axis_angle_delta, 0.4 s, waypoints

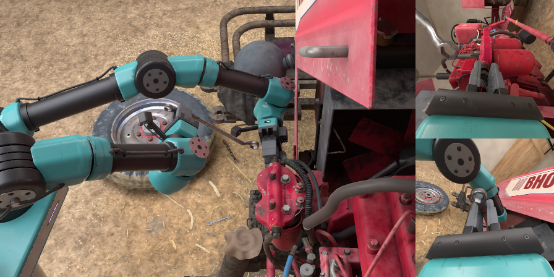R 549 256 1094, -8 100 -2, 64 7 76, 12. L 764 304 896, 9 -100 0, 18 2 -98, 17. Camera 836 -598 1972, -18 65 -74, 98 17 -9

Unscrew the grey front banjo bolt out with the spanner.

right position: 0.0 0.0 0.0; rotation: 0.35 -0.94 0.02 0.2; gripper: 0.0
left position: 0.1 0.0 0.9; rotation: -0.08 1.00 0.00 38.2; gripper: 0.0
